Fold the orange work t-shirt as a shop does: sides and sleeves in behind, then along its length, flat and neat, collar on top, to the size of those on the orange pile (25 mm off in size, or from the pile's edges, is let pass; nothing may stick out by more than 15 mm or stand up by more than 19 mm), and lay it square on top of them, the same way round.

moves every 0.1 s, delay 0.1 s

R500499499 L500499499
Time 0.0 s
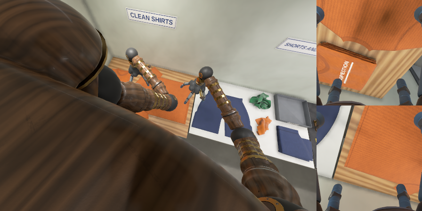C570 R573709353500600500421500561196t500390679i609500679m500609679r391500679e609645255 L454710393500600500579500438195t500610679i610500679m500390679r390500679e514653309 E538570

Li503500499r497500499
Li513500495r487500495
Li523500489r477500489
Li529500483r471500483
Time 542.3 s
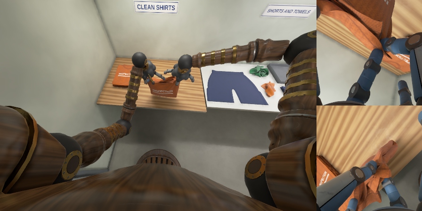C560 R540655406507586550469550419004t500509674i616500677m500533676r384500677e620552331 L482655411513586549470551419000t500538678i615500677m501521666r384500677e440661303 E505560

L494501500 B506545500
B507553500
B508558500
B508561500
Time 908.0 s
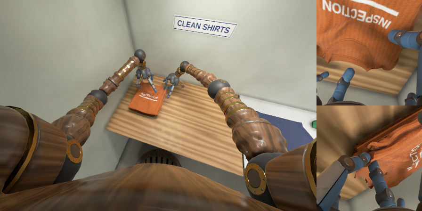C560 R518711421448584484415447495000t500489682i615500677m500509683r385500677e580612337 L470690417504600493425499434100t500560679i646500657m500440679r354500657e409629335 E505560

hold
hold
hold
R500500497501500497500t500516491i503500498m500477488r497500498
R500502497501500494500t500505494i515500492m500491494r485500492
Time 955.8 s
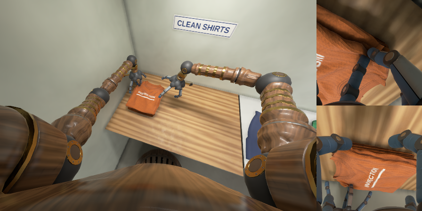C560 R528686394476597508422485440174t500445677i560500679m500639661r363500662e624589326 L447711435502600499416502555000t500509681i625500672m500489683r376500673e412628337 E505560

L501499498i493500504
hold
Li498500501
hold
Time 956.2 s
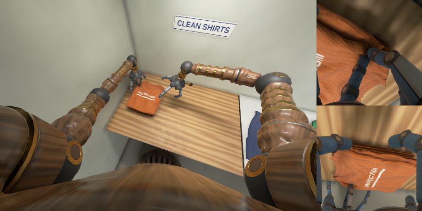C560 R528686394476597508422485440174t500445677i560500679m500639661r363500662e624589326 L448711435502600499416502555000t500509681i617500677m500489683r384500677e412628337 E505560

hold
L501498498
hold
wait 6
L501497498e501494504
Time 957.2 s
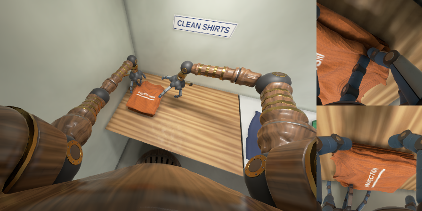C560 R528686394476597508422485440174t500445677i560500679m500639661r363500662e624589326 L448710435502600499416502555000t500509681i616500677m500489683r384500677e412628337 E505560

L501495498
L501493498
L503492497
L504491496
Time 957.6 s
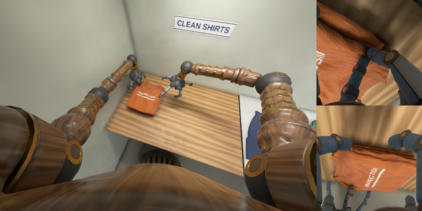C560 R528686394476597508422485440174t500445677i560500679m500639661r363500662e624589326 L448709435502600499416502555000t500509681i616500677m500489683r384500677e411627337 E505560

L504491496
L505491496
L506492496
L507494495
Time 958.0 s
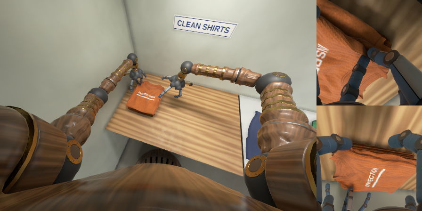C560 R528686394476597508422485440174t500445677i560500679m500639661r363500662e624589326 L450705434502600499416502555000t500509681i616500677m500489683r384500677e410627337 E505560

L507495495
L506496495
L505496496
hold
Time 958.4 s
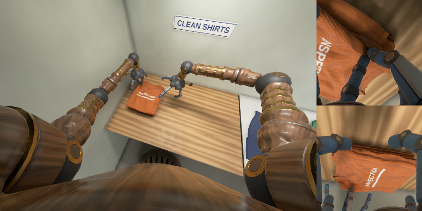C560 R528686394476597508422485440174t500445677i560500679m500639661r363500662e624589326 L453703432502600499416502555000t500509681i616500677m500489683r384500677e410628336 E505560

hold
hold
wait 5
L502498498501500500500
L504497496
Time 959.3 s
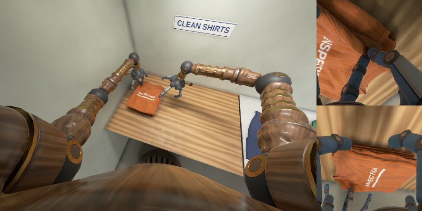C560 R528686394476597508422485440174t500445677i560500679m500639661r363500662e624589326 L453703432502600499416502555000t500509681i616500677m500489683r384500677e410628336 E505560

L506497495501500499500
L507496495502500499500
L508496494502500499500
L509496493502500499500
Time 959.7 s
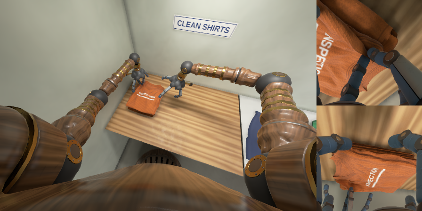C560 R528686394476597508422485440174t500445677i560500679m500639661r363500662e624589326 L456702431503600501416502555000t500509681i616500677m500489683r384500677e409630335 E505560

L510497493502500499500
L511497493502500499500
L512497492502500498500
L512498492502500498500
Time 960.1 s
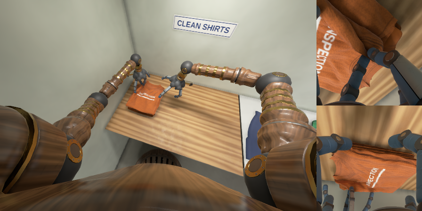C560 R528686394476597508422485440174t500445677i560500679m500639661r363500662e624589326 L460701428504600504416501555000t500509681i616500677m500489683r384500677e409632332 E505560

L511499492502500499500
L510499493502500499500
L510500493502500498500
L510500493502500498500
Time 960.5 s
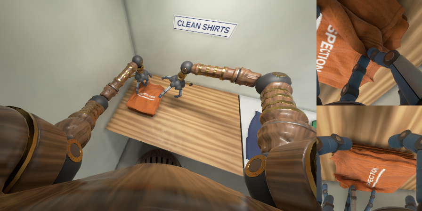C560 R528686394476597508422485440174t500445677i560500679m500639661r363500662e624589326 L465700426506600507416501555000t500509681i616500677m500489683r384500677e409636329 E505560

L509500494
L507501495501500499500
L506501496501500499500
L504500496501500499500
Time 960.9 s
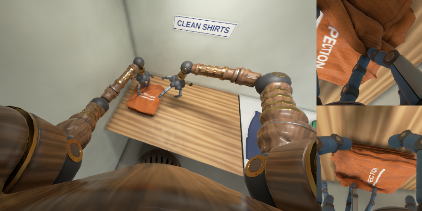C560 R528686394476597508422485440174t500445677i560500679m500639661r363500662e624589326 L469701423508599509417502555000t500509681i616500677m500489683r384500677e409638327 E505560

L502499497
L501499498501500500500
L500499499
hold
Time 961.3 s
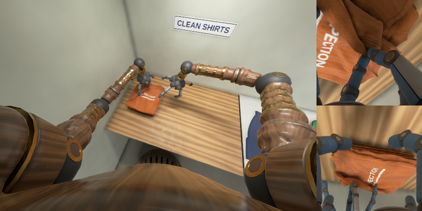C560 R528686394476597508422485440174t500445677i560500679m500639661r363500662e624589326 L471701423509599511417502555000t500509681i616500677m500489683r384500677e409639326 E505560

hold
hold
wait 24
L501499499499500501500
L502500498498500502500
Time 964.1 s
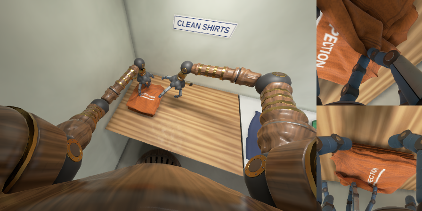C560 R528686394476597508422485440174t500445677i560500679m500639661r363500662e624589326 L471701423509599510417502555000t500509681i616500677m500489683r384500677e409639326 E505560

L504501498496500502500
L505501498495500503500
L505501498495500504500
L506501497495500504500
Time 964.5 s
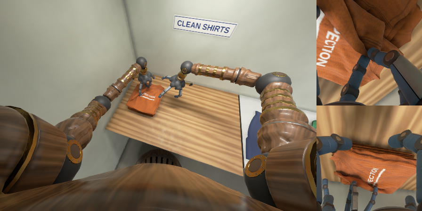C560 R528686394476597508422485440174t500445677i560500679m500639661r363500662e624589326 L472702422505600504417502555000t500509681i616500677m500489683r384500677e412637330 E505560

L506501497495500503500
L505502497494500503500
L505501498495500504500
L505501498495500503500
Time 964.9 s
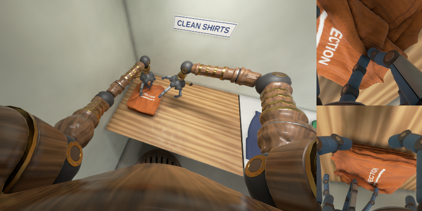C560 R528686394476597508422485440174t500445677i560500679m500639661r363500662e624589326 L474703421499600496416502555000t500509681i616500677m500489683r384500677e418633335 E505560

L504501497496500502500
L502499498498500502500
L501499499
hold
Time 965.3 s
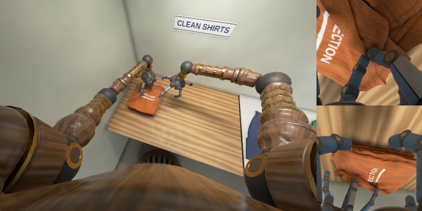C560 R528686394476597508422485440174t500445677i560500679m500639661r363500662e624589326 L476704421496599491416502555000t500509681i616500677m500489683r384500677e422629338 E505560

hold
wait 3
L499499498499500500500
hold
L499499499
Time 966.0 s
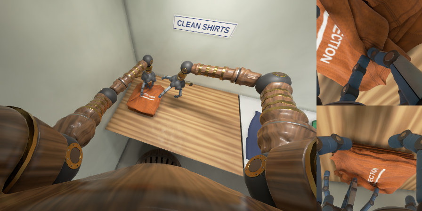C560 R528686394476597508422485440174t500445677i560500679m500639661r363500662e624589326 L476704421496599490416502555000t500509681i616500677m500489683r384500677e423629339 E505560

hold
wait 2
L501499498t500472481i501500500m500541470r499500500
L502499497t500484488i510500495m500527481r490500495
L502499497t500502496i520500489m500504492r477500486
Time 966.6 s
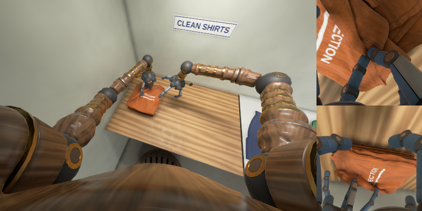C560 R528686394476597508422485440174t500445677i560500679m500639661r363500662e624589326 L476704421496599490416502555000t500509681i616500677m500489683r384500677e423629339 E505560

L502499497t500511498i522500487m500490497
L502499497t500512499i518500487m500489497r484500489
L502499497t500510500i512500490m499487500r489500491
L501499497t500503501m500495501
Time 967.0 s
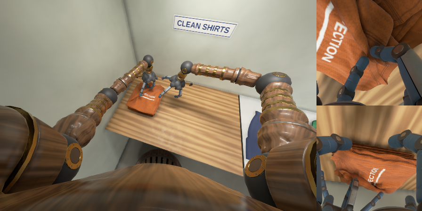C560 R528686394476597508422485440174t500445677i560500679m500639661r363500662e624589326 L477704420496599490416502555015t500518678i639500664m500484678r361500663e423629338 E505560

L501500497m500499501
Lm500501501
L500499499t500499500
hold
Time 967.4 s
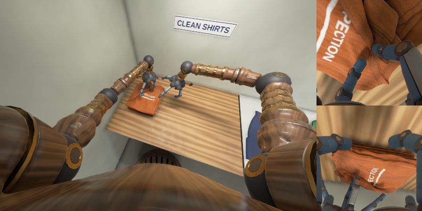C560 R528686394476597508422485440174t500445677i560500679m500639661r363500662e624589326 L478704419496599490416502555023t500521679i646500658m500479679r354500657e423630338 E505560

hold
hold
L500495498
L500491498
L499487499
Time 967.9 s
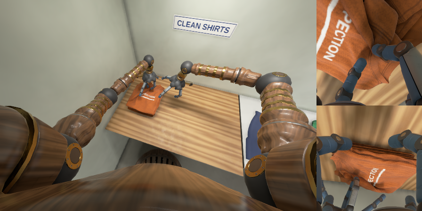C560 R528686394476597508422485440174t500445677i560500679m500639661r363500662e624589326 L478703419496599490416502555022t500521679i646500658m500479679r354500657e423630338 E505560

L499484499
L500483499e498490506
L500483499
L499485499
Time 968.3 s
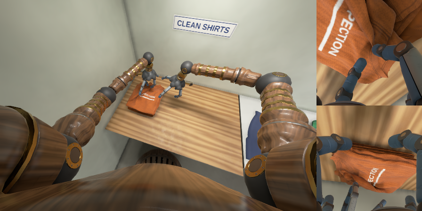C560 R528686394476597508422485440174t500445677i560500679m500639661r363500662e624589326 L478696419496599490416502555022t500521679i646500658m500479679r354500657e421628339 E505560

L499490498
L500494498
L500497499
hold
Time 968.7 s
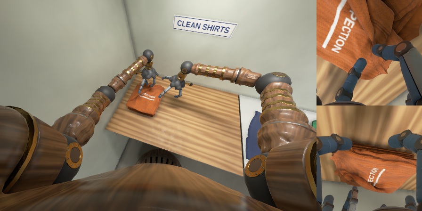C560 R528686394476597508422485440174t500445677i560500679m500639661r363500662e624589326 L478692419496599490416502555022t500521679i646500658m500479679r354500657e420627340 E505560

hold
L496499500501500500500t500503500m500498500
L492498502t500508500m500492500
L488497504501500500500t500513500m500487500
L485497505501500499500
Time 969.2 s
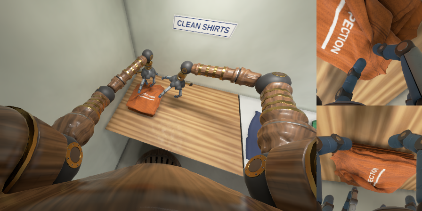C560 R528686394476597508422485440174t500445677i560500679m500639661r363500662e624589326 L476692420496599491416502555028t500524679i646500658m500477679r354500657e419626340 E505560

L482498506502500499500m500493500
L481498506
L480498507502500500500
L479499508
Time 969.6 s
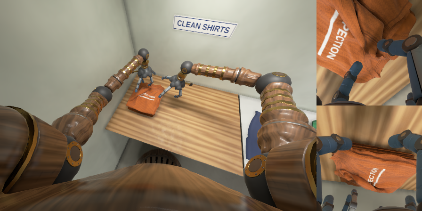C560 R528686394476597508422485440174t500445677i560500679m500639661r363500662e624589326 L469692423497600493416501555049t500534679i646500658m500466679r354500657e416626339 E505560

L479500507502500499500
L480501507502500499500
L483501506
L485501505502500500500
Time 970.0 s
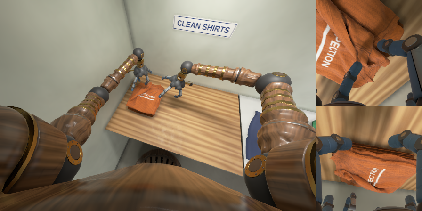C560 R528686394476597508422485440174t500445677i560500679m500639661r363500662e624589326 L460692427498600495416501555049t500534679i646500658m500466679r354500657e411626338 E505560

L487501504
L491501502
L495500501
hold
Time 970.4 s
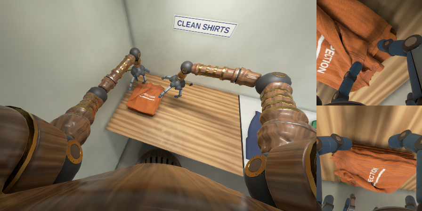C560 R528686394476597508422485440174t500445677i560500679m500639661r363500662e624589326 L455693430498600497416500555049t500534679i646500658m500466679r354500657e409626338 E505560

hold
hold
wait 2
L501499498
hold
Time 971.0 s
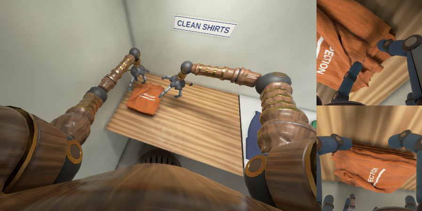C560 R528686394476597508422485440174t500445677i560500679m500639661r363500662e624589326 L454693430498600497416500555049t500534679i646500658m500466679r354500657e409626338 E505560

hold
hold
L500501500500499500500
L500504502499497500500
L500507503498496501500
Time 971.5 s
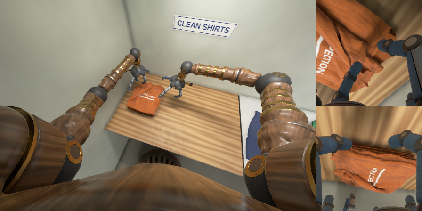C560 R528686394476597508422485440174t500445677i560500679m500639661r363500662e624589326 L455694430498600496416500554049t500534679i646500658m500466679r354500657e410626338 E505560

L501509504498495501500
L501511504498494501500
L501512504497494501500
L501514504497493502500
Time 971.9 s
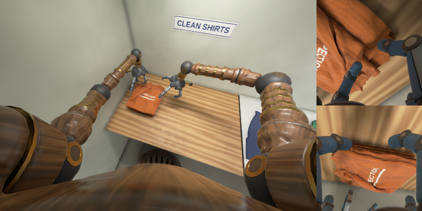C560 R528686394476597508422485440174t500445677i560500679m500639661r363500662e624589326 L455699432497600492412501547049t500534679i646500658m500465679r354500657e414624341 E505560

L501514503497493502500
L501514503497493502500
L501514502498492502500
L501515500498493501500
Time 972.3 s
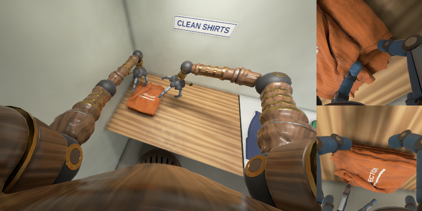C560 R528686394476597508422485440174t500445677i560500679m500639661r363500662e624589326 L455705434496599486407501537049t500534679i646500658m500465679r354500657e423619345 E505560

L500514500498494501500
L500511500498494502500
L501510498498495501500
L501507497499496501500
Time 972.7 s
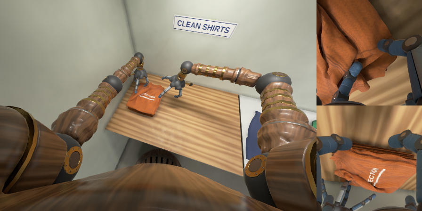C560 R528686394476597508422485440174t500445677i560500679m500639661r363500662e624589326 L456712435495598481404501527049t500534679i646500658m500465679r354500657e433615349 E505560

L500505496499497501500
L500501496500498501500
Lt500502500
Lt500501500
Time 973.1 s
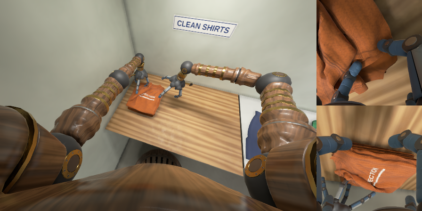C560 R528686394476597508422485440174t500445677i560500679m500639661r363500662e624589326 L456714436495598480403500523049t500534679i646500658m501466678r354500657e444608352 E505560

Lm498499501
hold
Lm497498501
Lt500500501m498500501
L500500494t500496501m498504501
L501500494
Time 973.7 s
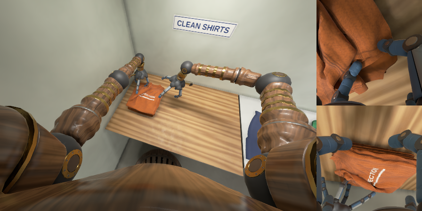C560 R528686395476597508422485440174t500445677i560500679m500639661r363500662e624589326 L456714436495598480403500523048t500534679i646500658m501466679r354500657e444609352 E505560

L502501493t500499499m499505500
L503501493t500500499m499506500
L502501493m499505500
L502500493m499505500
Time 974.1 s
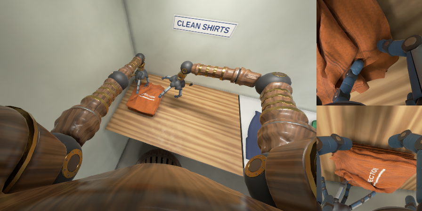C560 R528686394476597508422485440174t500445677i560500679m500639661r363500662e624590326 L457714435495598480403499523042t500534679i646500658m502472679r354500657e443610352 E505560

L502500494m499505500
L502500494m499505500
L502500493m498505500
L502500493m498505500
